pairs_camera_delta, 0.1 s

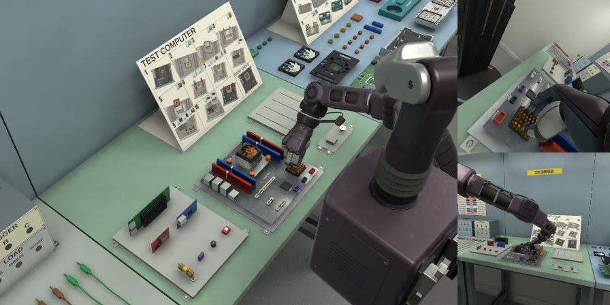R 192 28 1373, -1 70 72, -61 56 -56, 19, tips 13 24 104, 20 55 105, 5 56 105, -9 34 56, -18 33 50. Base. Camera 1043, 0 -70 -72

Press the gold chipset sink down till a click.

position x=+0 y=+10 z=+9 rotation rx=-0.2 ry=+0.1 rz=-0.2 grip=+3 thumb thumb_x=-1 thumb_y=-2 thumb_z=+0 index index_x=+0 index_y=+2 index_z=+0 middle middle_x=+0 middle_y=+1 middle_z=+0 ring ring_x=+0 ring_y=-1 ring_z=-1 little little_x=+0 little_y=+0 little_z=+0 | base forward=+0 left=+0 turn_left=+0.0
